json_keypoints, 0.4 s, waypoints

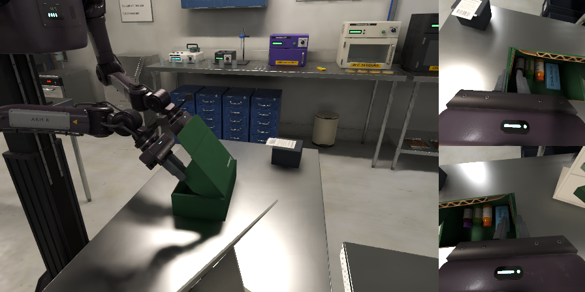R 523 -140 143, 71 0 -71, -3 -100 -2, 20. L 522 80 143, 71 0 -71, 3 -100 2, 20. Base. Camera 760 -782 544, -18 89 -42, 98 19 -1
{"right": {"points": [437.7, -139.3, 228.1, 523.2, -119.8, 143.7, 522.2, -159.9, 143.0]}, "left": {"points": [437.4, 79.8, 227.7, 523.0, 60.1, 143.5, 521.9, 100.2, 142.6]}, "base": [0.0, 0.0, 0.000]}

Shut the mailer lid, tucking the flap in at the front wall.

{"right": {"points": [385.6, -138.1, 221.2, 481.9, -118.9, 149.4, 481.0, -159.0, 148.7]}, "left": {"points": [384.9, 78.3, 219.9, 481.7, 59.7, 148.6, 480.4, 99.7, 147.6]}, "base": [0.1, 0.0, 0.000]}
